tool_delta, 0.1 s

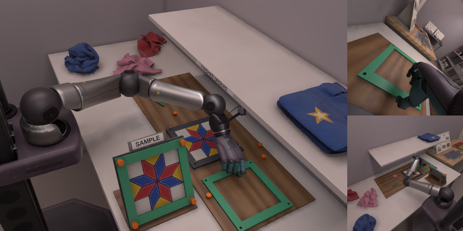R 251 808 692, 5 99 -10, 45 -11 -88, 37, tips 15 8 122, 16 77 109, 6 43 74, -10 40 65, -21 39 59. Base. Camera 851, 4 64 77, 100 -7 0

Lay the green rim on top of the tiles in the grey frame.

R505491507507500500492t501508487i501496498m500500501r500499501l500500501
